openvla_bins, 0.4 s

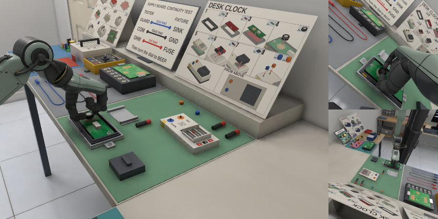R -220 23 855, 3 88 48, 71 -35 60, 11, tips 23 34 129, 24 76 131, 8 53 79, -14 50 71. Base. Camera 439, 0 -89 -45

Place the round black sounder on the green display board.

128 132 130 127 126 129 17 128 128 128 128 128 128 128 128 128 128 128 128 128 128 128
